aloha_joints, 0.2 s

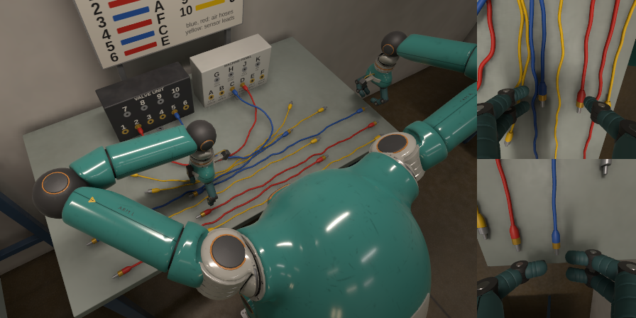R joints 81 122 -72 113 104 -73 13, 357 -528 66, 1 -8 -100, 100 0 1, 21, tips 0 -20 130, 12 18 131, -12 19 131. L joints 112 69 -79 136 99 -85 91, 339 149 56, -3 6 -100, -100 1 3, 73, tips 0 45 145, 12 -44 147, -12 -44 147. Torso joints 411. Base. Camera -64 307 850, 46 -31 -83, -53 -85 3
[1.956, 1.196, -1.378, 2.376, 1.732, -1.484, 1.589, 0.58, 0.000, 0.045, 0.145, 0.012, -0.044, 0.147, -0.012, -0.044, 0.147, 1.416, 2.133, -1.256, 1.972, 1.810, -1.266, 0.224, 0.17, 0.000, -0.020, 0.130, 0.012, 0.018, 0.131, -0.012, 0.019, 0.131, 0.411, 0.000, 0.000, 0.000]

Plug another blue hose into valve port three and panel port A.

[1.919, 1.154, -1.390, 2.373, 1.725, -1.451, 1.613, 0.58, 0.000, 0.045, 0.146, 0.012, -0.044, 0.147, -0.012, -0.044, 0.147, 1.407, 2.128, -1.264, 1.982, 1.800, -1.246, 0.236, 0.17, 0.000, -0.020, 0.130, 0.012, 0.019, 0.130, -0.012, 0.018, 0.131, 0.411, 0.000, 0.000, 0.000]
